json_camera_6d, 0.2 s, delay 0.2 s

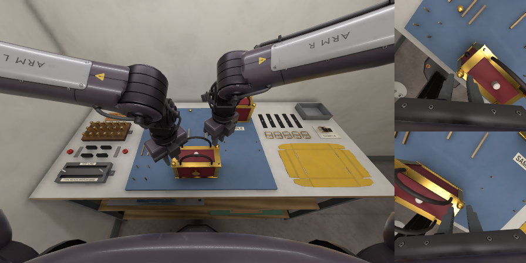R 77 34 513, 1 64 77, 77 -49 40, 24. L -86 92 465, 0 64 77, 77 -49 41, 24. Base. Head 0 50. Camera 588, 0 -64 -77
{"right": {"position": [0.077, 0.034, 0.513], "rotation": [-0.633, -0.593, 0.498, 0.774, -0.489, 0.402], "gripper": 0.024}, "left": {"position": [-0.086, 0.092, 0.465], "rotation": [-0.634, -0.594, 0.495, 0.774, -0.487, 0.406], "gripper": 0.024}, "base": [0.000, 0.000, 0.000], "head": [0.001, 0.872]}

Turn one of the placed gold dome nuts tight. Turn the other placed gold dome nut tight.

{"right": {"position": [0.077, 0.047, 0.528], "rotation": [-1.000, 0.022, -0.014, -0.026, -0.769, 0.638], "gripper": 0.024}, "left": {"position": [-0.085, 0.104, 0.480], "rotation": [-1.000, 0.021, -0.017, -0.027, -0.767, 0.642], "gripper": 0.024}, "base": [0.000, 0.000, 0.000], "head": [0.001, 0.871]}
